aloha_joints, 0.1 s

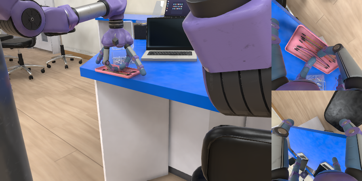R joints 20 16 105 153 114 45, 679 -365 961, 52 -9 -85, -13 98 -18, 195, tips 0 -110 179, 109 0 179, 0 109 179, -109 0 179. L joints 34 3 63 42 -119 33, 673 285 769, 0 0 -100, -99 11 0, 13, tips 0 16 162, 143 0 159, 0 -16 163, -144 0 159. Camera -104 -419 1078, 73 58 -36, 61 -79 -4
[0.586, 0.045, 1.094, 0.733, -2.070, 0.570, 0.06, 0.000, 0.016, 0.162, 0.143, 0.000, 0.159, 0.000, -0.016, 0.163, -0.144, 0.000, 0.159, 0.347, 0.278, 1.829, 2.673, 1.983, 0.781, 1.00, 0.000, -0.110, 0.179, 0.109, 0.000, 0.179, 0.000, 0.109, 0.179, -0.109, 0.000, 0.179]

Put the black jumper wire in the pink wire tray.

[0.586, 0.044, 1.094, 0.733, -2.071, 0.570, 0.07, 0.000, 0.017, 0.163, 0.145, 0.000, 0.158, 0.000, -0.017, 0.162, -0.146, 0.000, 0.158, 0.347, 0.278, 1.829, 2.673, 1.983, 0.781, 1.00, 0.000, -0.110, 0.179, 0.109, 0.000, 0.179, 0.000, 0.109, 0.179, -0.109, 0.000, 0.179]
